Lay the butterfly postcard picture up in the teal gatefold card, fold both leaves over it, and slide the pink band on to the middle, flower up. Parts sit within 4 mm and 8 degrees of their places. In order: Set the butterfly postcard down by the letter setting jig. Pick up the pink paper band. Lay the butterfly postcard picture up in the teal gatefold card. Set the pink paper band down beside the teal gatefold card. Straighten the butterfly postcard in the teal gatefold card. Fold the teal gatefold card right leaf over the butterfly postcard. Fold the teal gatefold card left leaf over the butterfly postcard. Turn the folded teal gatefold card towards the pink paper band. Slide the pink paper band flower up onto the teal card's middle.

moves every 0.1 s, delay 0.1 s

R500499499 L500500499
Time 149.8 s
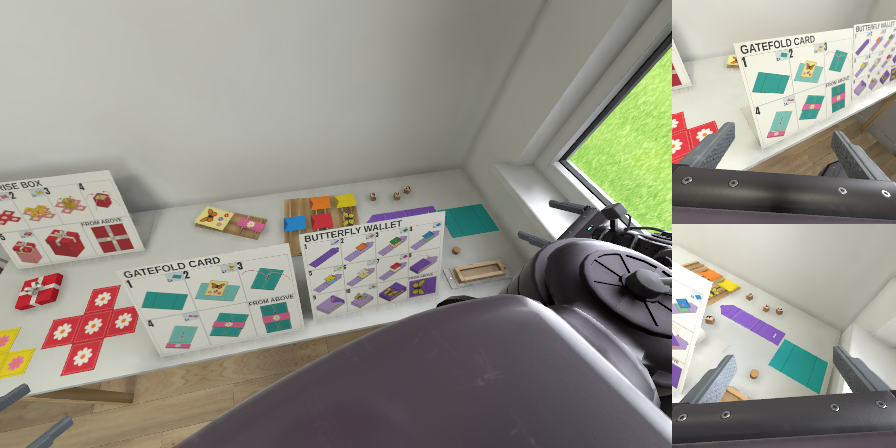C554 R626633355460550577573467560110e617547252 L369638254535550579592496462110e382538169

R491499499499499500500
R477499498497498501500
R463498498495497501500
R453497499495497501500
R448497501495497502500e499488501
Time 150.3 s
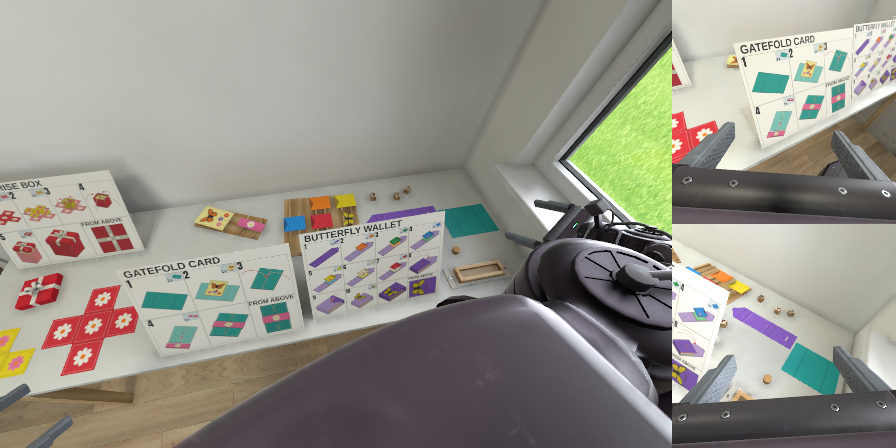C554 R614632355457554573571471564110e616542252 L369638254535550579592496462110e382538169

R448496502495496502500e499490501
R449495504496496501500
R449496505496496501500
R449497504495497502500
R449497501495497502500e501499510
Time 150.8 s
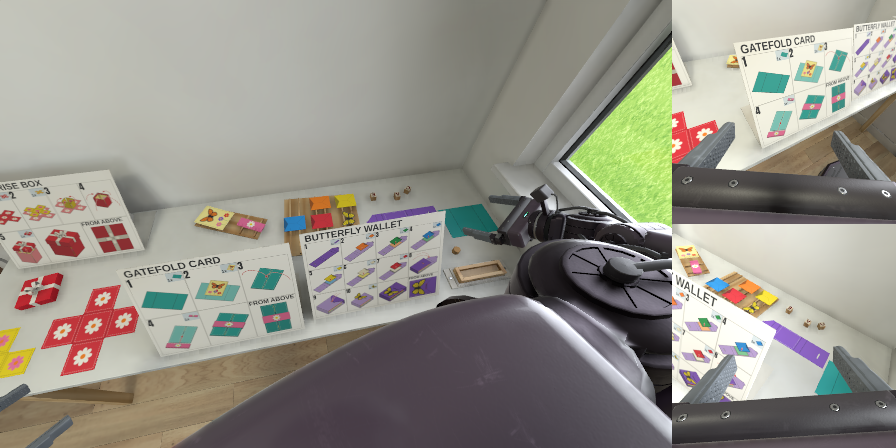C554 R585630357451558565567478571110e616536255 L369638254535550579592496462110e382538169

R449497499495496502500e502501509
R448497497495496502500e502502512
R449498494496497501500e501502515 L501499499
R449499491496497501500e501505515
R449498489495496502500e501506517
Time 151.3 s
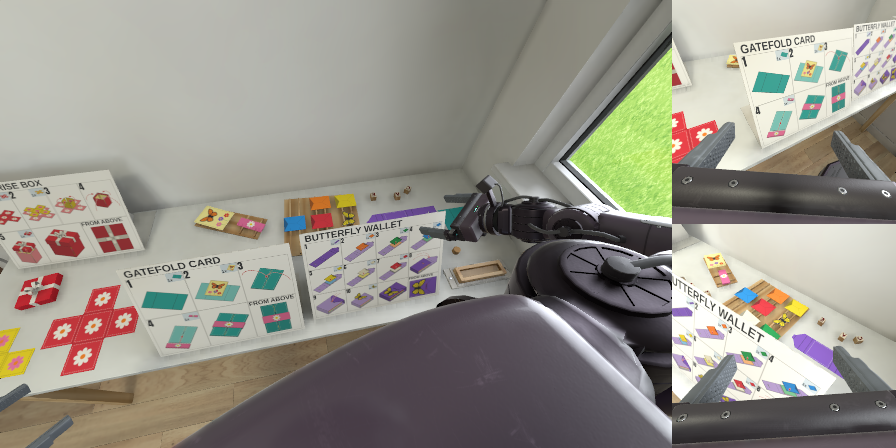C554 R556629355446563556564487576110e617537261 L369638254535550579592496462110e382538169

R450498489495496502500e501507520
R450499488495497501500e500509524
R450500487495497501500
R455500488496496502500
R463500489496496502500
